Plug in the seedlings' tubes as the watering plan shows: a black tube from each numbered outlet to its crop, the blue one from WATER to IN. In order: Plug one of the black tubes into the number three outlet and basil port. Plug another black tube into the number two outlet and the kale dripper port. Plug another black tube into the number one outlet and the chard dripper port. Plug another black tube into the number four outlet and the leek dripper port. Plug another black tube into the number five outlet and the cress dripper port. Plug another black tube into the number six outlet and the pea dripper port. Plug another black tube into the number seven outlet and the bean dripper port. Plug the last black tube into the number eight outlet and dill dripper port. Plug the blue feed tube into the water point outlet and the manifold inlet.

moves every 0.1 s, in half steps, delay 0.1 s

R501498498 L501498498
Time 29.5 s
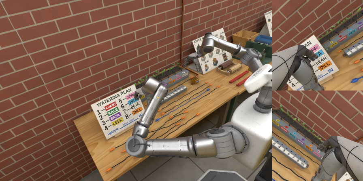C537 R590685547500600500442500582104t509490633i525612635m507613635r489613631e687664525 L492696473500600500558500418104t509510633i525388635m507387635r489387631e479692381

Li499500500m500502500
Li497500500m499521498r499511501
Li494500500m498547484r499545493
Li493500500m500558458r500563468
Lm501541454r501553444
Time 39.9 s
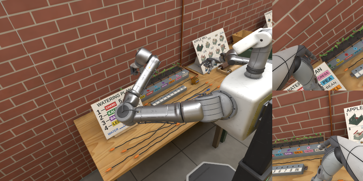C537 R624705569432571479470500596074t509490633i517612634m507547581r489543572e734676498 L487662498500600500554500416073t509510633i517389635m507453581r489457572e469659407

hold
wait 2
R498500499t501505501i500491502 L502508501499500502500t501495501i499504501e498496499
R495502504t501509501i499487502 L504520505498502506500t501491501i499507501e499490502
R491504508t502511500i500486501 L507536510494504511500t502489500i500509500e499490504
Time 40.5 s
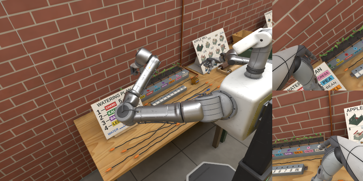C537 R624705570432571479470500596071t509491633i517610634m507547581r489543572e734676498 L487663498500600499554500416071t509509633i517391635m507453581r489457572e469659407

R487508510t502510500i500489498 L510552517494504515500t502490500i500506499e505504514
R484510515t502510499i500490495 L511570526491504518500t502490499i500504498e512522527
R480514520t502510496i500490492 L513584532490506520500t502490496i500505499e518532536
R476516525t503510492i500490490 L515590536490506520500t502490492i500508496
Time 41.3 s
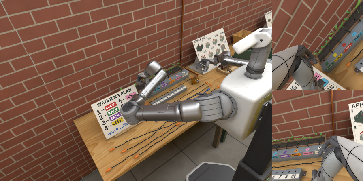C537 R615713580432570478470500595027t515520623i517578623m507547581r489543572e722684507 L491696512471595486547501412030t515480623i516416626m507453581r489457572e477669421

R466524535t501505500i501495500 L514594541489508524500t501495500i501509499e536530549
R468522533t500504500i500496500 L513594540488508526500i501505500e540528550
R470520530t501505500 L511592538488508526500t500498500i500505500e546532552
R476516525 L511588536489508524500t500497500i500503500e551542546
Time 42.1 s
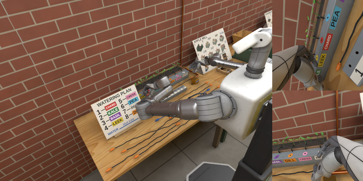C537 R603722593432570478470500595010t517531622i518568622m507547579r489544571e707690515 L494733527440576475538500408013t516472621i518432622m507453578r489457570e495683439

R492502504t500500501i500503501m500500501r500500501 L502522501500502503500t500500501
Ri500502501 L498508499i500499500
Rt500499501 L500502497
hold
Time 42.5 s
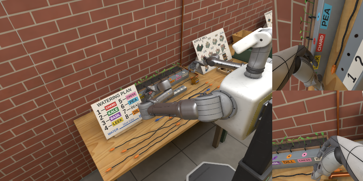C537 R602723594432571479470500595010t517532622i518570624m507547580r489544571e706690516 L494737528438574475538500407015t516472622i518427624m507453580r489457572e496684439

hold
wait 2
L498496496
hold
hold
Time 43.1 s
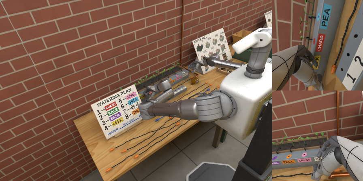C537 R602723594432571479470500596011t517531622i518570624m507547580r489544571e706690516 L494737528438574475538500407015t516471622i518427623m507453580r489457572e496684439

hold
L498506496500504500500
L498516496502510501500
L497530498503518502500
R500496497 L495542496505524504500
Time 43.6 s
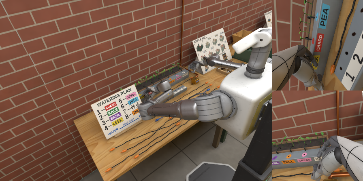C537 R602723594432571479470500596011t517531622i518570624m507547580r489544571e706690516 L494739528437574477535500406015t516471622i518427623m507453580r489457572e495685438

L496546495505522504500e491510478
L498542496504518501500
L500534497503510500500
L500528497
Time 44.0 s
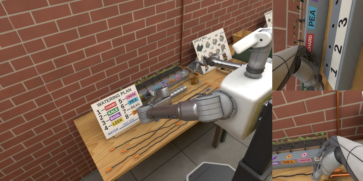C537 R602723594432571479470500596011t517531622i518570624m507547580r489544571e706690516 L493749529432573489519504402015t516471622i518427623m507453580r489457572e494688433

L500518497500502500500
L500512497
L500508497
L498508496
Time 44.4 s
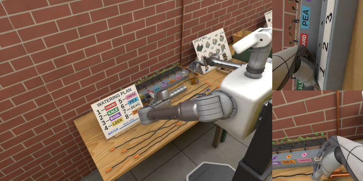C537 R602723594432571479470500596011t517531622i518570624m507547580r489544571e706690516 L493752529432573490518503402015t516472622i518427623m507453580r489457572e495689433

Lt500498500i500501500
Lt501495500i500505500
hold
Lt501495500i501505500
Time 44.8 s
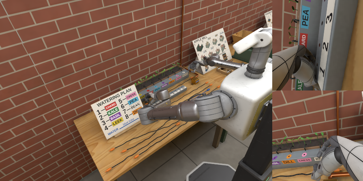C537 R602723594432571479470500596011t517531622i518570624m507547580r489544571e705690516 L493752529433574490518503402013t516470622i518430624m507453580r489457572e494689432

Lt501495500i501505500
Lt501495500i501505500
Lt501494500i500505500
Li500505500
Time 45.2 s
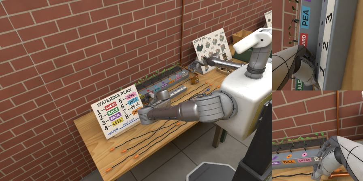C537 R602723594432571479470500596011t517531622i518570624m507547580r489544571e705690516 L493752529433574490518503402008t517468623i519435624m507453580r489457572e494689432

Lt501494499i500505500
L498508499t501494498i501504498
Lt501485494i502511493m500500497r500500497
Lt503477491i504518488
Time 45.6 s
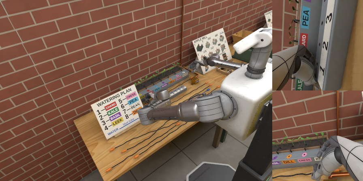C537 R602722594432571479470500596011t517531622i518570624m507547580r489544571e705690516 L493752528433574491517503402006t517468623i519438624m507453580r489457572e494689432

Lt503475490i504518489m500500496r500500497
Lt502477491m500500497r500500497
Lt502477491m500500497r500500497
Lt502477491i503516491m500500497r500500497
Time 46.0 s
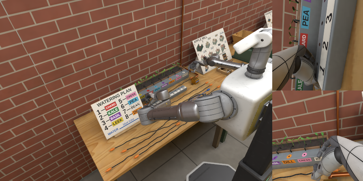C537 R602722594432571479470500596011t517531622i518570624m507547580r489544571e705690516 L493752528433574491517503402003t517466622i520441622m507453575r489457567e494689432

Lt502477491m500500497r500499497
Rt500499500i500501500 Lt502477491m500500497r500499497
R498500499t499495500i499505500 L498506499t502477491m500500497r500499497
R498502499 L500502500t502477491m500500497r500499497
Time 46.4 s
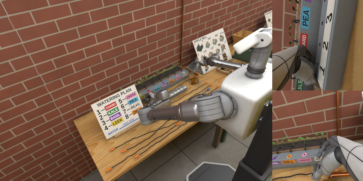C537 R602722594432571479470500596011t516531622i518571624m507547580r489544571e705690516 L493752529433574491517503402002t517465622i521441622m507453571r489456563e494689432

L500496500502498501500t502477491i502517490m500499498
R498502496 L502488501503498500500t502477491m500499498r500499499
L504478501502498497500t502477491m500499499r500498499
R499500494 L506470499504496495500t503477490m500499499
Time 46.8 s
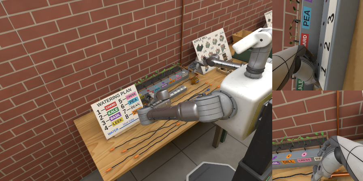C537 R602724594432571479470500596018t516527623i517575624m507547580r489544571e705691515 L494751529434574491518504402002t517465622i521440622m507452568r489454561e494689432

R498500496 L506464499506496492500t502482493i501513493
R498502496 L506458502506496489500t501488496i500508496m500499499r500500499e489482502
R498502496 L505452504506494485500t501490496i501506497e486478502
R498502496 L506448505508494483500t501490496e487480500
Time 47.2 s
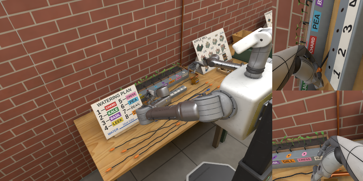C537 R602724594432571479470500596018t516527623i517575624m507547580r489544571e705691515 L495745530438578492520506402003t517465622i519440623m507451567r489453560e492686432

R495502496 L509444504509494482500t501490496e487482498
L509438502510494480500e487482498
R498502496 L509432502510492477500t501489497i501508497r500500501e485480496
R496502495 L511426506512492474500e487478498
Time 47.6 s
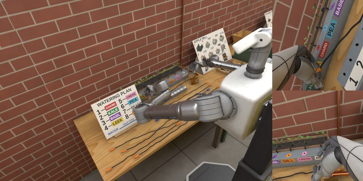C537 R601725594432571479470500596018t516527623i517575624m507547580r489544571e705692515 L498731531452587495526510404003t517464622i519440623m507451567r489453559e487681430

R496502495 L511422506513490472500e487478498
R497500498 L511422506514490471500e487480498
R498502496 L511422506514490468500
R496502495 L511420506514490468500
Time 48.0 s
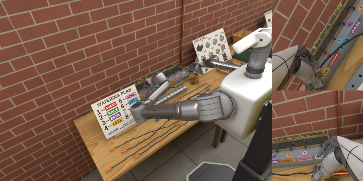C537 R601726594432571479470500596018t516527623i517575624m507547580r489544571e704693515 L501715533471596502535513407003t517464623i519439623m507451567r489453560e484677429

R496502495 L512420504515490466500
R498502496 L512420504517490468500
R497500498 L515422506516490469500e495484504
R497500498 L518424509514490471500
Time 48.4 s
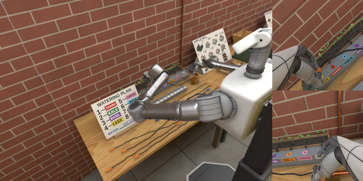C537 R600727593432571479470500596018t516527623i517575624m507547580r489544571e704693515 L505699535495599512545513412003t517464623i519439623m507451567r489453560e482674428

R498502496 L519428512513492472500t501489496i502509496
R498502496 L523430512513492472500
R498502496 L528432513512492474500
R498500496 L531436516511492476500
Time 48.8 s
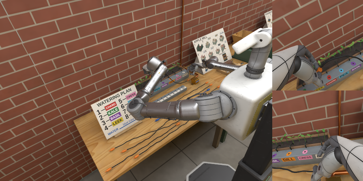C537 R599728593432571479470500596018t516527623i517575624m507547580r489544571e703694515 L510683539514596522554511416003t517464623i520439623m507451567r489453560e483672431

R498502496 L534438518510494477500
R495502496 L537440520510494480500
R495502496 L540444523510494480500e519486534
L542446524509494482500
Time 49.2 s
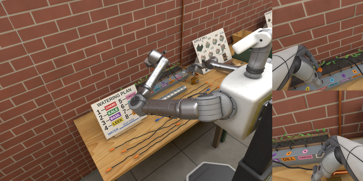C537 R599729593432571479470500596018t516527623i517575624m507547580r489544571e703694515 L519670544528591530559508420003t517464623i520439623m507451567r489453560e487669438

R498500496 L546448525509494484500
R496502495 L548450526508494486500
R496502495 L553452530508496486500
R498502496 L556454532507496488500
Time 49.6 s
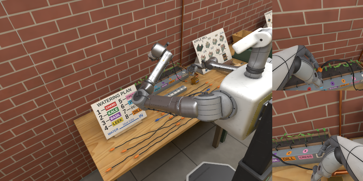C537 R598729593432571479470500596018t516527623i517575624m507547580r489544571e702695514 L528661550537586536563505423003t517464623i520439623m507451567r489453560e491667444

R498502496 L556454532507496488500
R498502496 L557454530507496488500
R498502496 L557456530507496488500t501488495i501510495m500500501
R497500498 L554454531507496488500t501488495e537472540
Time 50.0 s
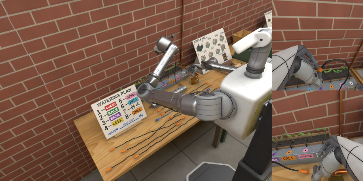C537 R598731593432571479470500596018t516527623i517575624m507547580r489544571e702695514 L542650559544580541566502425003t517464623i520439623m507451567r489453560e502663456

R495500496 L554454531506496489500t502486494i502512494
R496502495 L553456530507496490500t501488495i502510495
L548460526507498490500t501490496i502509496
R498500496 L540464520504498491500t501490496
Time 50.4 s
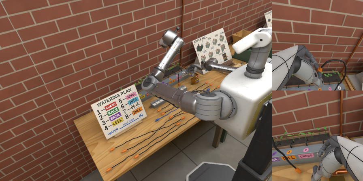C537 R597731592432571479470500596018t516527623i517575624m507547580r489544571e701696514 L553641565549575545568500426003t517464622i519439623m507451568r489453560e508658463

R498500496 L532468514505498494500t501490496
R498500496 L526472512505498494500t501490496
R498500496 L518476509504498495500t501490496
L515482506502498497500
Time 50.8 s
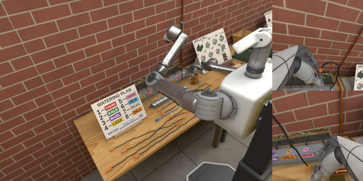C537 R597732592432571479470500596018t516527623i517575624m507547580r489544571e701696514 L561634570553571547569498427003t517464622i520439623m507451568r489453560e515653468

R498498496 L512486504502498497500
L509490502
L504494498
L501496496
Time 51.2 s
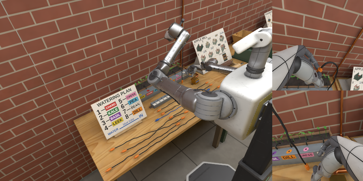C537 R597732592432571479470500596018t516527623i517575624m507547580r489544571e701696514 L563632572553569549569497428003t517464622i520440623m507451568r489453560e517652469

hold
hold
hold
R500498497 L502496497
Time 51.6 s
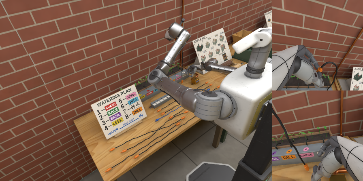C537 R597732592432571479470500596018t516527623i517575624m507547580r489544571e701696514 L563632572553569549569498428003t517464622i520439623m507451568r489453560e517652469

L506492499501500498500
R498498496 L509488502
R498500496 L510486503501500498500
L512482504502498497500e505480506
